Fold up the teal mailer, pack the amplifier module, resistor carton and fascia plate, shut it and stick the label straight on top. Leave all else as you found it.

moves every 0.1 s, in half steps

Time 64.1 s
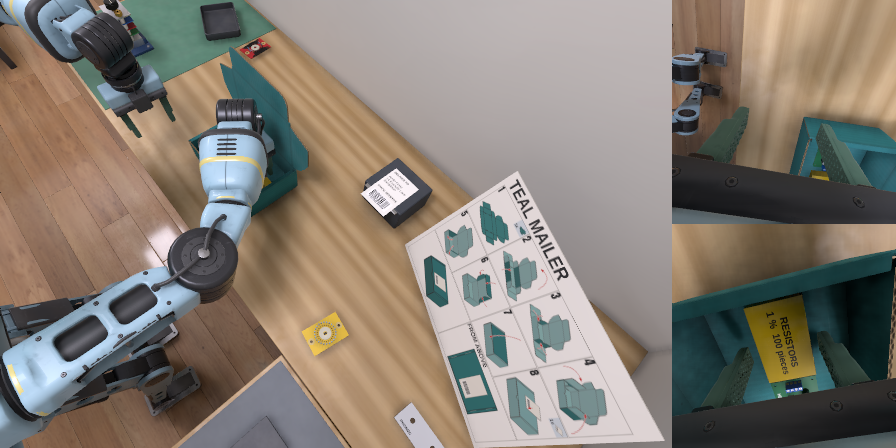C563 R459691372500600500424500435069e457633294 L403668392501600500580500560072e332614422

R509406484 L451500568
R526424457500502500500 L455500560
R545458426e553484432 L468500543
R562484403e560494406 L485500519
R569498391e556502394
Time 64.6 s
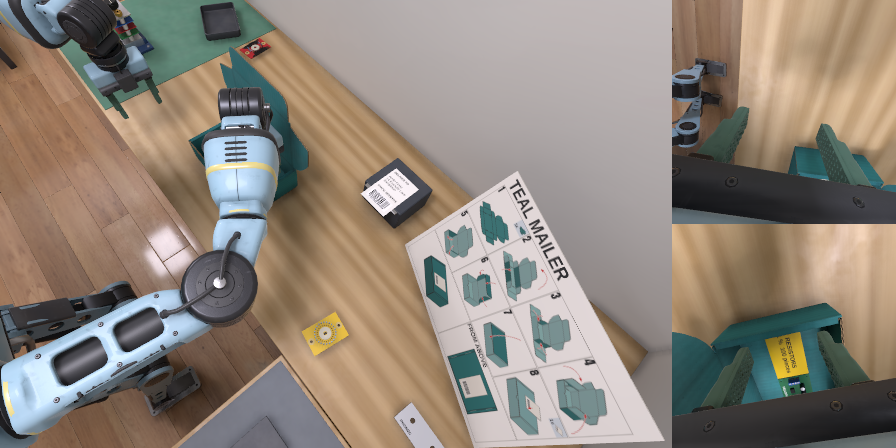C563 R468675358500600501424501435069e468627280 L393668404501600500580499560072e318615423

R569504387498502502500e547506392 L500500500
R567504387498504502500e537502391
R567502389
R569504389500502500500
R569504389500502500500
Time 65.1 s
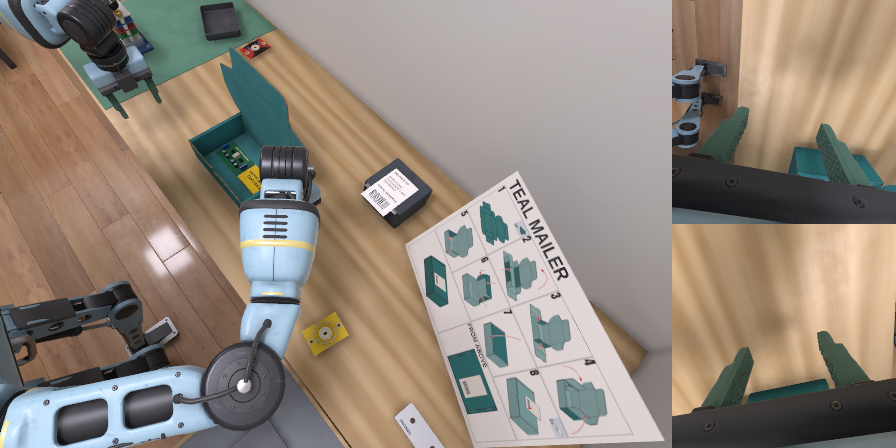C563 R487675328500600500422500437069e478628251 L393668404501600500580499560072e318615423

R567504389
R567502389500502500500
R567502389e494492410
R569502389498502500500e491488422
R569502389498504500500e487488425
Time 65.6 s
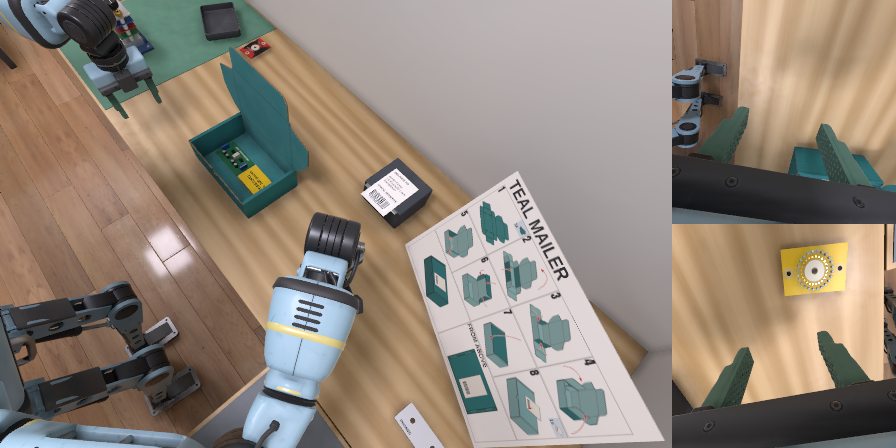C563 R507676298500600500421500438069e478627226 L393668404501600500580499560072e318615423

R569504389e487492435
R569504389500502500500e484494441
R567502389e484490447
R567502389500502500500
R567502391
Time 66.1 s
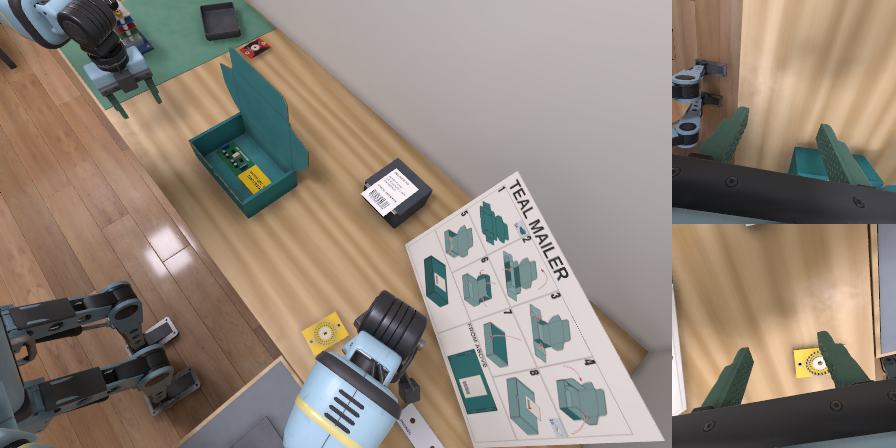C563 R526677268500600500420500440069e475624211 L393668404501600500580499560072e318615423

R569502391500502500500
R569504389500502500500
R567506391500502500500
R556522408
R543542432500502498500
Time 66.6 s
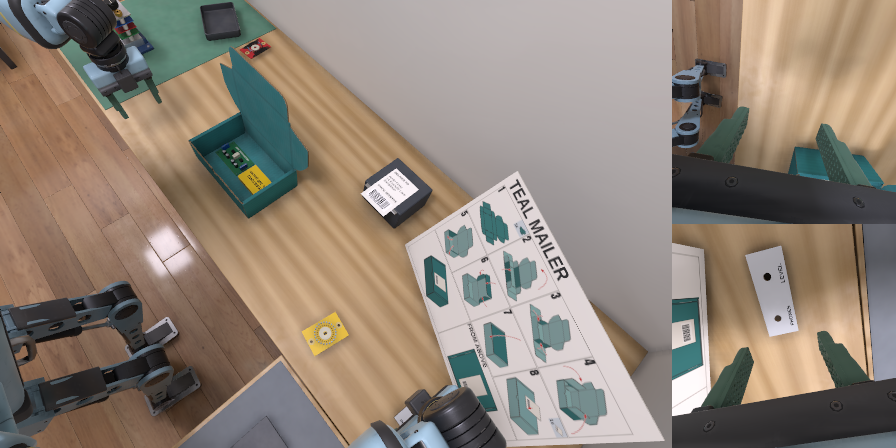C563 R544679240499600501419500441069e474624209 L393668404501600500580499560072e318615423

R526552463
R511548486
R502530498498500500500
hold
hold
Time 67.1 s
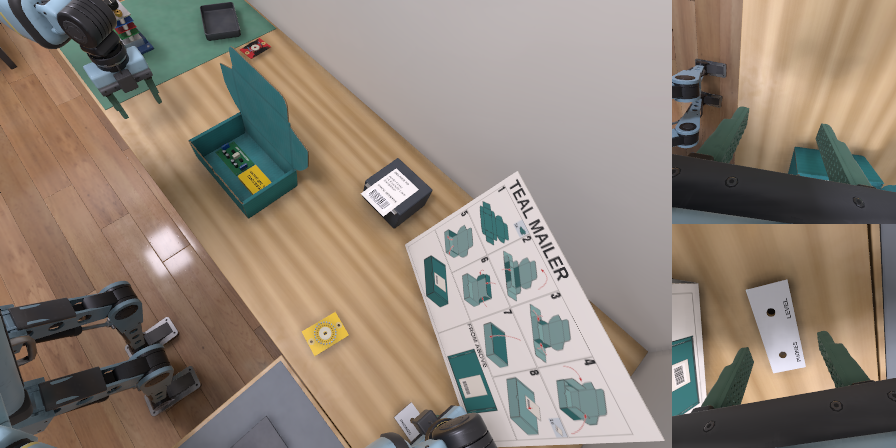C563 R548689235500600500419500442069e474628212 L393668404501600500580499560072e318615423

hold
R506520496
R512538495
R510542496
R506532500
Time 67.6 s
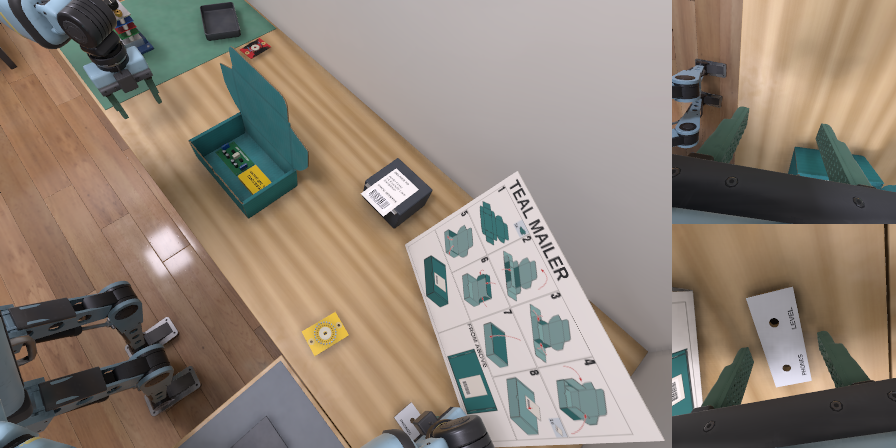C563 R550695234500600500419500442069e475630215 L393668404501600500580499560072e318615423

R502518500
hold
hold
R500502500500500500478
hold
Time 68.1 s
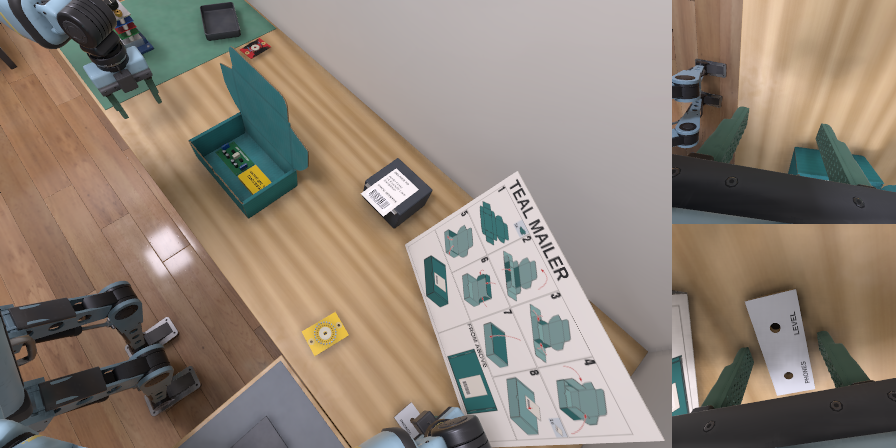C563 R550697234500600500419500442062e475631216 L393668404501600500580499560072e318615423

hold
hold
hold
R498502500500500500492
hold
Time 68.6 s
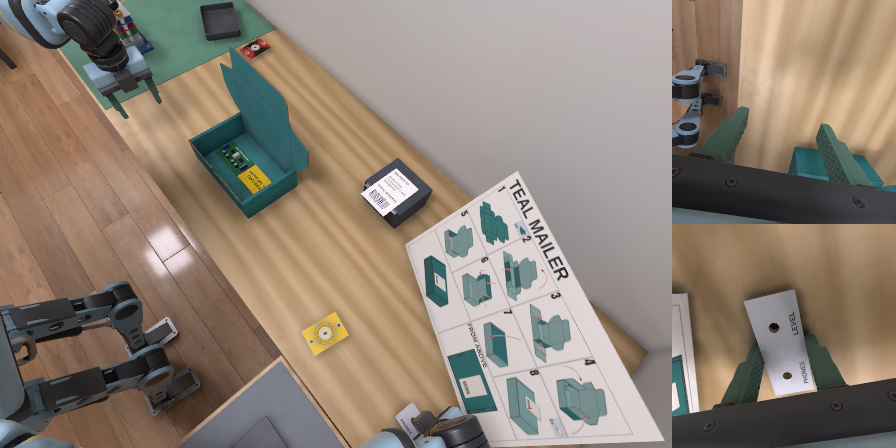C563 R550697234501600500419501442043e475631216 L393668404501600500580499560072e318615423

R500500500
hold
R500500500500500500494
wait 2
R500492500e502488498
R498478500
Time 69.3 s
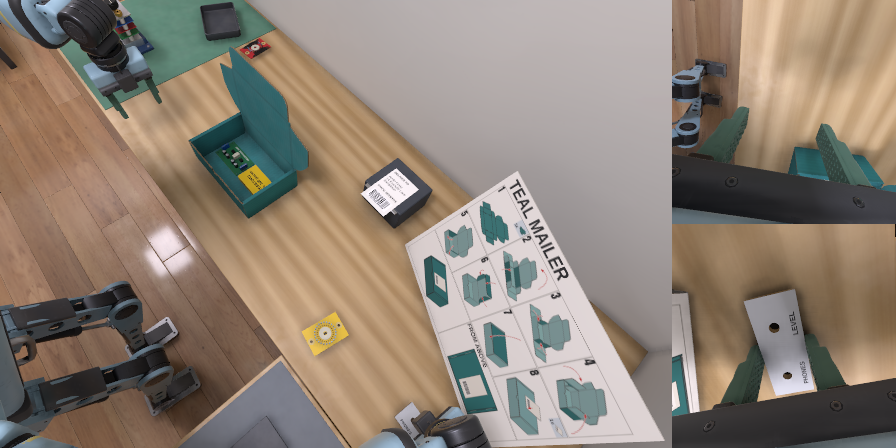C563 R550696234500600500419500442043e475630216 L393668404501600500580499560072e318615423

R494452510
R485436523
R466442553
R449460582500498502500
R438476600
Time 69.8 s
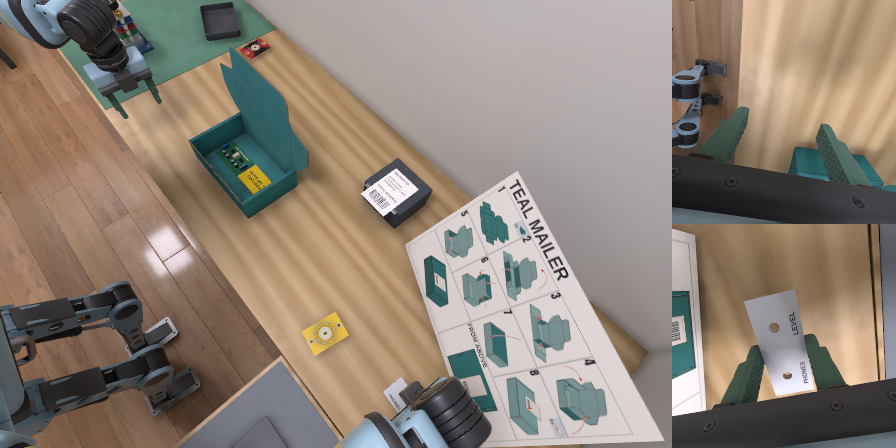C563 R541683248500600500419500441043e474626209 L393668404501600500580499560072e318615423

R433484607500498500500
R431486611500498500500e504500510
R429486613e511496524
R431486611500498502500e513498535
R431486611e514504545
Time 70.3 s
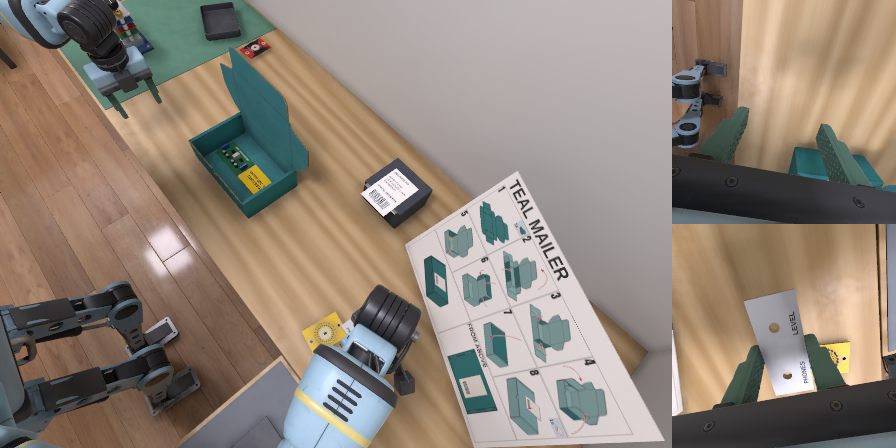C563 R521679277500600500420500440043e475626213 L393668404501600500580499560072e318615423

R431486611500498500500e516504553
R431488611500498500500e516502559
R431486611
R431484611500498500500
R431486609500496500500
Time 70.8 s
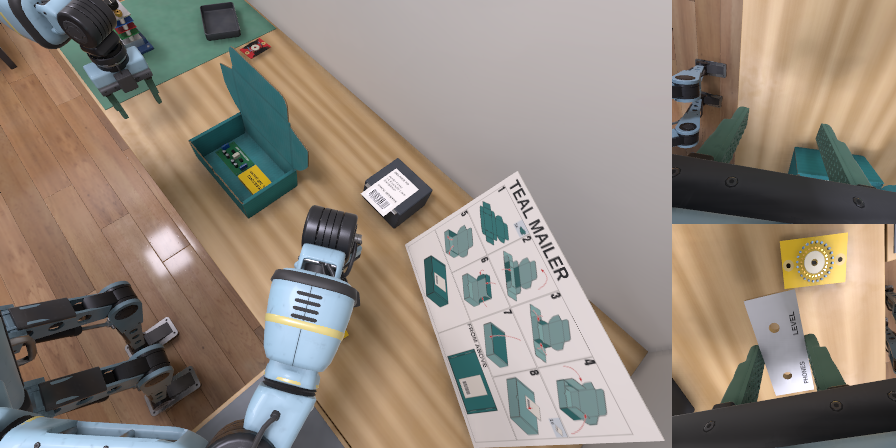C563 R502676306500600500421500439043e479627230 L393668404501600500580499560072e318615423

R431486611
R431486611e500496594
R431486611502498500500e496490598
R431486611
R431488609500498500500
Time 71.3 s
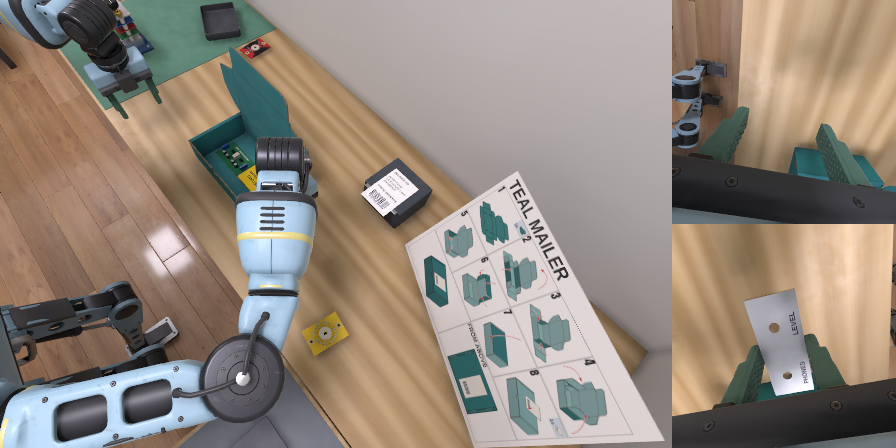C563 R482672336500600500422500437043e478626256 L393668404500600500580500560072e318615423

R433484609500498500500
R431486611500498500500
R429490611502498500500
R431496609502498500500e444488606
R440510598e440490598
